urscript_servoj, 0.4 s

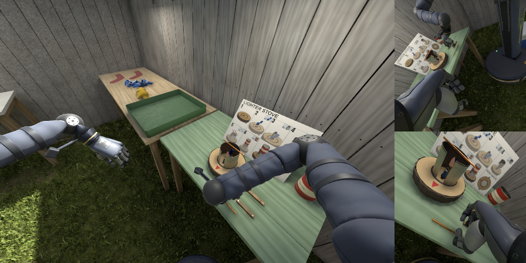R joints 77 28 -115 124 49 -107 160, 378 -156 56, 0 0 -100, 55 -84 0, 9, tips 17 30 106, 18 64 108, 6 44 74, -10 41 66, -21 39 60. L joints 89 62 -98 88 125 -75 -85, 490 298 178, 1 3 -100, 23 97 3, 23, tips 15 -28 124, 21 -66 125, 4 -66 125, -12 -67 122, -27 -69 110. Torso joints 751. Base. Camera 134 -8 651, 75 -7 -65, -9 -100 0
servoj([1.3361, 0.4952, -1.9990, 2.1717, 0.8618, -1.8746, 2.7919]) # right
rq_move(230) # right
set_thumb([0.017, 0.030, 0.106]) # right
set_index([0.018, 0.064, 0.108]) # right
set_middle([0.006, 0.044, 0.074]) # right
set_ring([-0.010, 0.041, 0.066]) # right
set_little([-0.021, 0.039, 0.060]) # right
servoj([1.5456, 1.0805, -1.7038, 1.5324, 2.1879, -1.3128, -1.4795]) # left
rq_move(193) # left
set_thumb([0.015, -0.028, 0.124]) # left
set_index([0.021, -0.066, 0.125]) # left
set_middle([0.004, -0.066, 0.125]) # left
set_ring([-0.012, -0.067, 0.122]) # left
set_little([-0.027, -0.069, 0.110]) # left
set_torso([0.751])
set_base([0.000, 0.000, 0.0000])

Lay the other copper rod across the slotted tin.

servoj([1.2855, 0.4720, -2.0601, 2.1059, 0.7962, -1.8168, 2.8113]) # right
rq_move(229) # right
set_thumb([0.018, 0.029, 0.106]) # right
set_middle([0.006, 0.043, 0.074]) # right
rq_move(192) # left
set_ring([-0.012, -0.067, 0.121]) # left
set_little([-0.027, -0.069, 0.109]) # left
set_base([0.000, 0.000, 0.0001])
